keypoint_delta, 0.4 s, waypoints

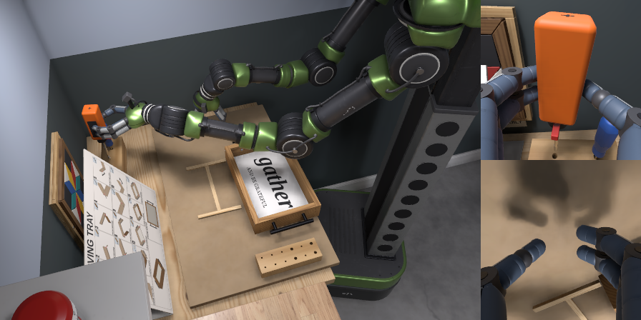R -129 1032 1018, 8 100 -4, 99 -8 -11, 31, tips 0 -25 145, 12 24 147, -12 24 146. L -437 837 842, -97 14 -19, -18 6 98, 35, tips 0 27 144, 12 -26 145, -12 -26 145. Base. Camera 1951, -2 77 64, 100 3 0

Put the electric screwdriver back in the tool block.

R500500500t500499500i500500500m500500500 L494525491503500484499505513t500465485i500530488m500531487 B500500500
